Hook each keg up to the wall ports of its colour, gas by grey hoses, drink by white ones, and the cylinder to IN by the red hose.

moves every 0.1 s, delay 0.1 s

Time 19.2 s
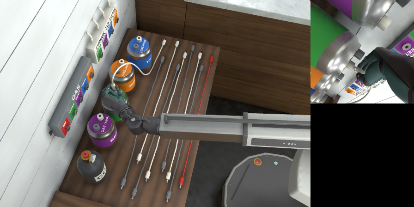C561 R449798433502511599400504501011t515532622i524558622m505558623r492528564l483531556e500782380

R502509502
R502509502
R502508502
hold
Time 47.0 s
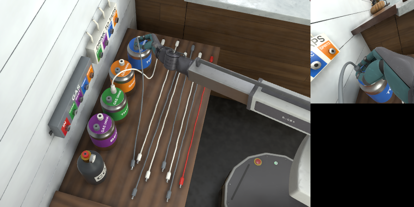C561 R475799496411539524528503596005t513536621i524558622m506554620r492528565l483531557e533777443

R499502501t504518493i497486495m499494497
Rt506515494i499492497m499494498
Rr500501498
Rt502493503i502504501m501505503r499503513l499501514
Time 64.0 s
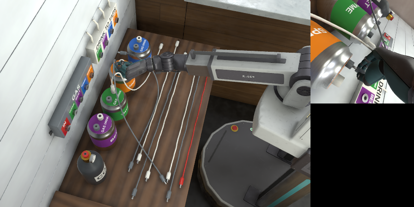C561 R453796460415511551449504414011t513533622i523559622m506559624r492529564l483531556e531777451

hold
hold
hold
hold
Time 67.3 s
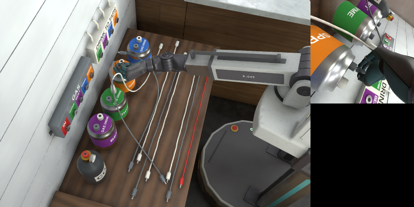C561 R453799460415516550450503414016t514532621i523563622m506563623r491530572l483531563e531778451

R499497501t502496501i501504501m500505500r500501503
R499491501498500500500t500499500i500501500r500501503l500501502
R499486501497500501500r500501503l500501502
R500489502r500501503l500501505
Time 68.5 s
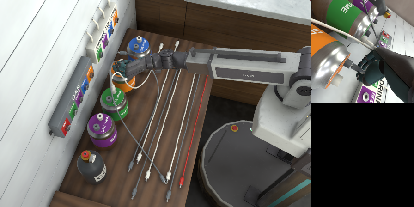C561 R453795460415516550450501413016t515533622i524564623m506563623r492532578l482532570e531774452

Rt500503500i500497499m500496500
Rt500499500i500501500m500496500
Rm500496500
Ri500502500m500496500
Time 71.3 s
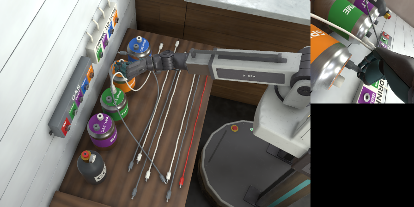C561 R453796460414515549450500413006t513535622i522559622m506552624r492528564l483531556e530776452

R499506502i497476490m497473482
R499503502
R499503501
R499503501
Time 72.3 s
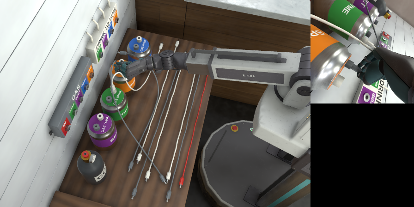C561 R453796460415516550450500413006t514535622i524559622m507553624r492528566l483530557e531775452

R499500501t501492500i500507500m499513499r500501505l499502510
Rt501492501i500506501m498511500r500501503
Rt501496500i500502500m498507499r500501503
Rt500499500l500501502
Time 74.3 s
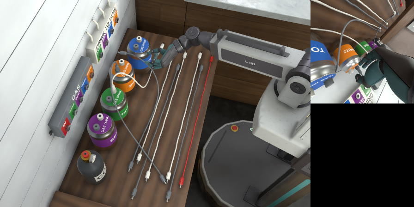C561 R493799476405521522494555417027t515527622i524569623m506569623r492532578l482532570e561762473

R544513533516486477500
R541513532515487475500
R539514531513488474500
R537515530511489473500
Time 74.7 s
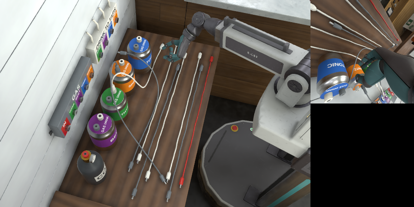C561 R512806489413548510530569434027t515527622i524569623m506569623r492532578l482532570e563755483

R534516530510490473500
R531517529508490472500
R528518528507491470500
R525521527506492470500
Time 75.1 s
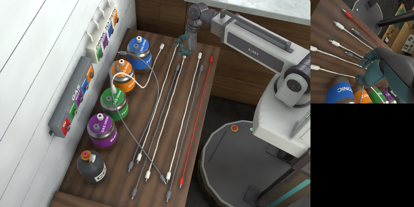C561 R528814500436577506564557449027t515527622i524569623m506569623r492532578l482532570e556755492

R521523525505492470500
R516526524503493469500
R508528520503493470500
R497531514503491471500
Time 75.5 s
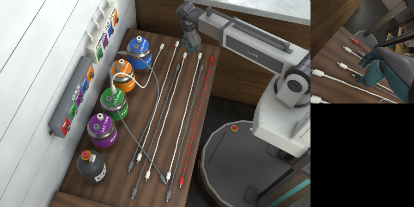C561 R538824510473596505588527460027t515527622i524569623m506569623r492532578l482532570e541765499

R489530507502490473500
R488524504502492480500
R492515502502496487500
R496507501501498494500
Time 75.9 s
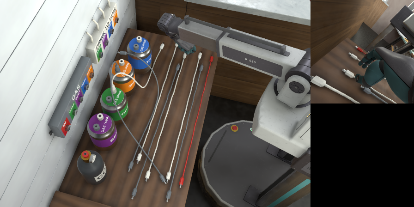C561 R536835513505600506596497472027t515527622i524569623m506569623r492532578l482532570e523780499

hold
R500500500
hold
hold
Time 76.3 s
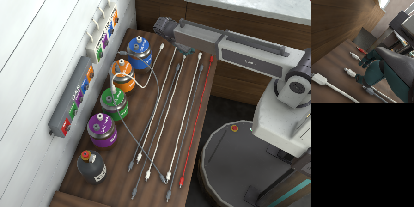C561 R536836513508599507596494473027t515527622i524569623m506569623r492532578l482532570e523781499

R500505503500501500500
R500511506
R500517508500502500500
R501520509500502500500
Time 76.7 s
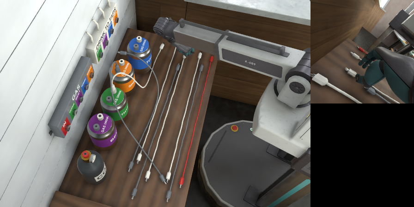C561 R536840514508599507596494472027t515527622i524569623m506569623r492532578l482532570e522784501

R501520507
R500516504
R500511502
R500507501
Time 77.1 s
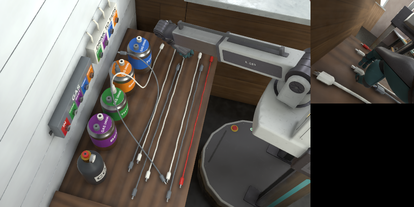C561 R536847516508599507595494471027t515527622i524569623m506569623r492532578l482532570e522791503

hold
hold
R500501500t500500501i500499500m500498500
R500501501499501500500t500504500i500496500m500495500
Rm500495500
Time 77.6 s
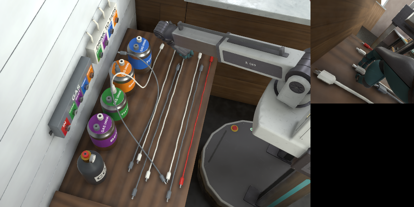C561 R536848516508599507595494471026t515527622i524568623m506568623r492532578l482532570e522791503

R500501501t500505500i500496500m500495500
Rt500504500i500496500m500495500
Rt500504501i500495500m500495500
Rt500504500i500496499m500494500
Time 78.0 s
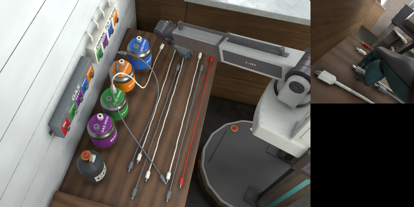C561 R536848517508600506595494470017t515531622i524563623m506562623r492532578l482532570e522790504

R500501500t500500499i500496499m500499500
Rt500502499i500501500m500498499
Rt501511497i499498500m500494498r500499498l501500499
Rt502519494i498494499m499491496r500499496l501499496
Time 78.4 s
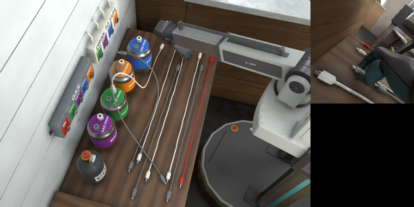C561 R536848516508600506595494470015t515531622i524561622m506560623r492532578l482532570e522791504

Rt502524490i498489497m499487494l502499496
Rt502522491r500499496l502499496
Rt502522491i498488497m499487494r500499496l501499496
Rr500499496l501499496
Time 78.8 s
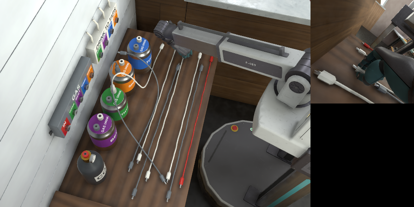C561 R536848516508599506595494470011t516533622i524560622m506559623r492530574l483531565e522791504

R500500500r500499496l501499496
Rr500499496l501500496
hold
R499500501t502523490i499490497r500499496l500500498
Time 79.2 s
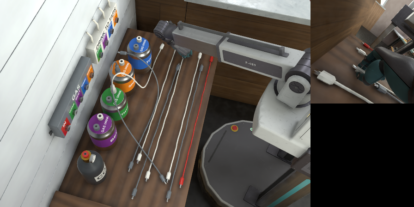C561 R536848516508599506595494470011t515533622i523560622m505559623r492529569l484530560e522791504

R499499501r500499496l500500498
R500494500501500501500
R501486500502500502500r500500496l500501499
R501473500502501507500
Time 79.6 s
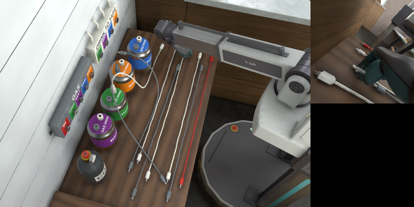C561 R536846516507600507595495470011t515533622i523559622m505559623r492528566l483530557e522790503

R500464498501503514500
R497466493498505521500
R492474489496506525500
R488478487496507527500
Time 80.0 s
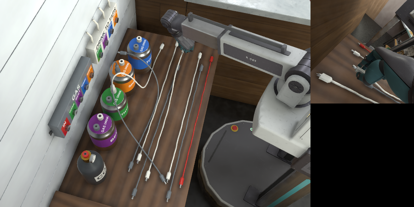C561 R534833514484599507592517465011t515533622i523559622m505559623r492528564l483531557e531774501

R486479486496507528500
R485479484495507528500t501523490
R483478482495507528500
R480478481495508528500
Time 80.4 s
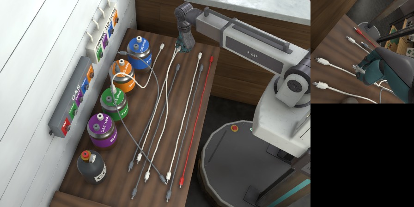C561 R525822507444582506571552453011t515533622i523559622m505559623r492528564l483531557e549760496

R478478481494509528500
R476479481493510527500
R474479480493511527500
R472480479492511526500
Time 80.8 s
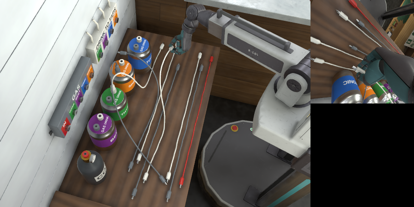C561 R514811498418556511539569439011t514533622i523559622m505559623r492528564l483531557e560758489

R470480479491512526500
R467481478489512525500
R465481477488513524500
R462481477487513523500
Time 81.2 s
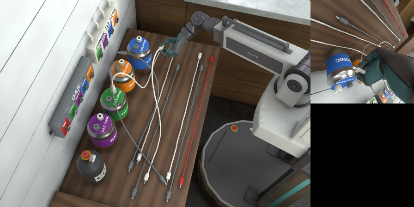C561 R500802490406526522501567426011t514533622i523559622m505559623r492528564l483531557e563761480

R459481476485514522500
R456482476483514520500
R455483476482514518500
R453483476481515516500
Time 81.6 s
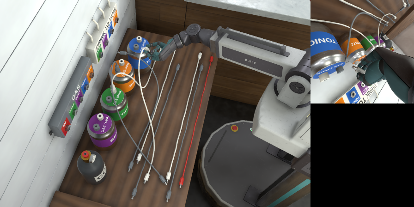C561 R482792480408506539468544416011t514533622i523559622m505559623r492528564l483531557e555766469

R451484476480515514500
R454486479481513512500
R460489482482511509500
R471493487487508506500
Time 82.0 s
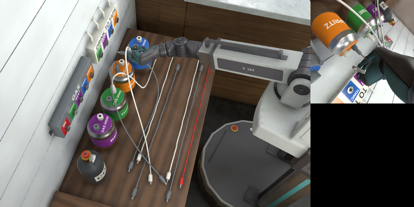C561 R464786473417505555446514417011t514533622i523559622m505559623r492528564l483531557e541768457

R482496492491505503500t504523491
R491499496
hold
hold
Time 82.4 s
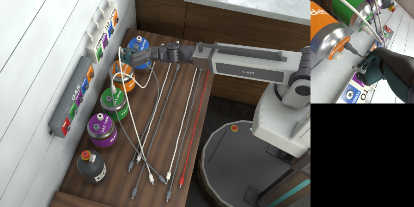C561 R459785470419507559442506419011t514533622i523559622m505559623r492528564l483531557e537769454

hold
hold
R498505503500497500500
R497511505500494500500
R496514506500494500500
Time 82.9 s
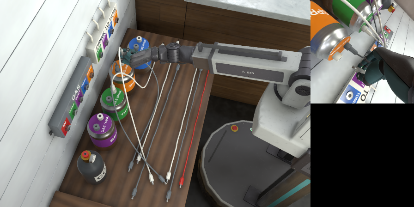C561 R458786470418507556444506417011t514533622i523559622m505559623r492528564l483531557e536771457

R496513506499495500500
R497508504
hold
hold
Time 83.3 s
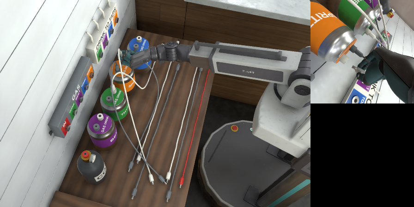C561 R457791472414507551449506414011t514533622i523559622m505559623r492528564l483531557e535774460

hold
R500505500496500500500
R501510500493500500500
R501511501494500500500
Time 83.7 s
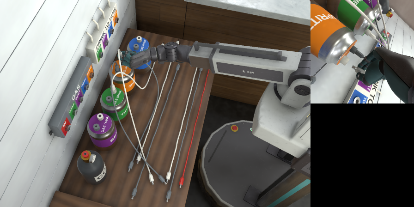C561 R457793471414509551449502414011t514533622i523559622m505559623r492528564l483531557e535776460

R500508501496500500500
R500504501
R500502501
hold
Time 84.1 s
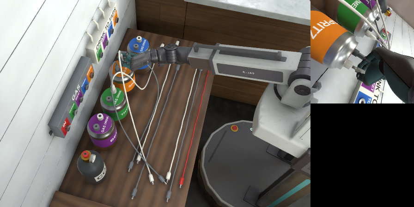C561 R457795472414511551449499414011t514533622i523559622m505559623r492528564l483531557e535777460

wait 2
R499501502
R499503502
R500504501
R500505501
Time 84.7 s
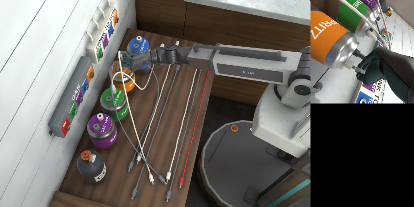C561 R457796472414511551449499414011t514533622i523559622m505559623r492528564l483531557e535778461

R500505501
hold
hold
hold
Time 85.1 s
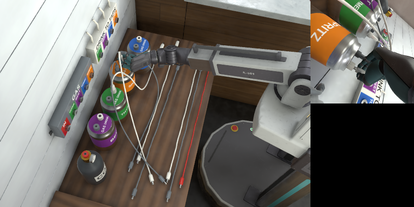C561 R457797472414511551449499414011t514533622i523558622m505559623r492528564l483531557e535779461

R499503502498500498500
R499506502498500497500
R500507502t506523490
R500507502499500499500
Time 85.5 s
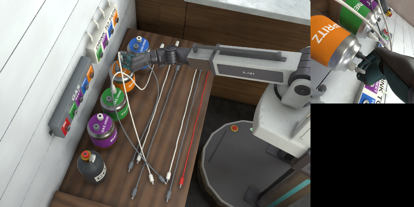C561 R457799472415513550449498414011t513533622i523558622m505559623r492528564l483531557e534780461

hold
hold
R500504503
hold
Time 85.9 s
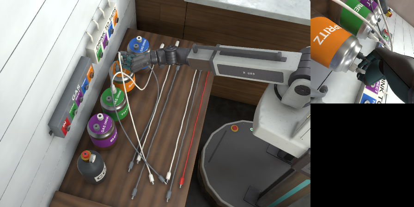C561 R457799472414514550449498414011t512533622i523558622m505559623r492528564l483531557e534780461

Rt505518494i499493498m500490496
R499503502t502506499i500498500m500497499
R499502502t500499500i500501500m500501500r500501500
R499500503r500500501
